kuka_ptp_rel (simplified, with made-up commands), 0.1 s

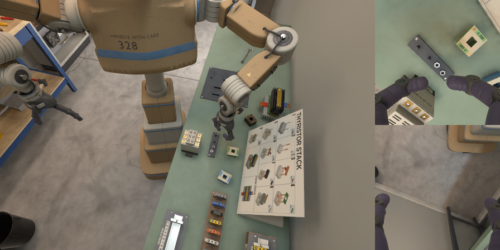R joints -32 140 24 127 -50 21 69, 314 -354 289, 0 0 -100, 0 100 0, 126, tips 0 -74 146, 0 74 147. L joints 88 40 -110 104 -71 -6 0, 360 288 125, -1 1 -100, 89 46 0, 22, tips 0 19 130, 0 -19 131. Torso joints 669. Base. Camera 773 87 918, -51 6 -86, 12 99 -1

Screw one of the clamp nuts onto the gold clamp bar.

L: PTP_REL {A1 -1.46, A2 -1.83, A3 -0.34, A4 -2.57, A5 1.17, A6 -0.51, A7 -1.47}
L: GRIP(22.0)
